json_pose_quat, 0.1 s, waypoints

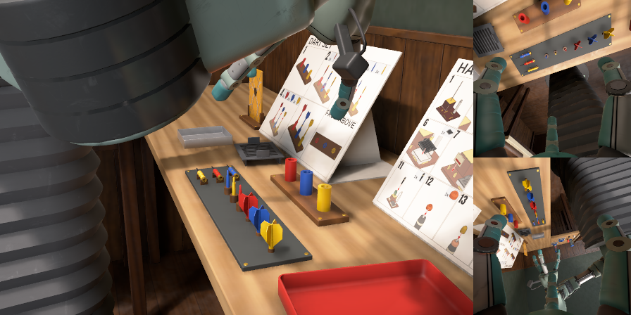R 372 -349 1077, -6 69 -72, -70 48 53, 142, tips 0 -82 147, 71 41 147, -71 41 147. L 450 -52 1045, 0 0 -100, 0 -100 0, 142, tips 0 82 147, 71 -41 147, -71 -41 147. Base. Camera 82 -823 1164, 42 85 -32, 89 -45 -1
{"right": {"position": [0.372, -0.349, 1.077], "rotation": [0.115, -0.365, 0.852, 0.357], "gripper": 0.142, "thumb": [0.000, -0.082, 0.147], "index": [0.071, 0.041, 0.147], "middle": [-0.071, 0.041, 0.147]}, "left": {"position": [0.450, -0.052, 1.045], "rotation": [0.001, -1.000, 0.000, 0.001], "gripper": 0.142, "thumb": [0.000, 0.082, 0.147], "index": [0.071, -0.041, 0.147], "middle": [-0.071, -0.041, 0.147]}, "base": [0.000, 0.000, 0.000]}

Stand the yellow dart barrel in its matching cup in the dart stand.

{"right": {"position": [0.381, -0.319, 1.086], "rotation": [0.124, -0.436, 0.807, 0.378]}, "left": {"rotation": [0.001, -1.000, 0.000, 0.000]}}
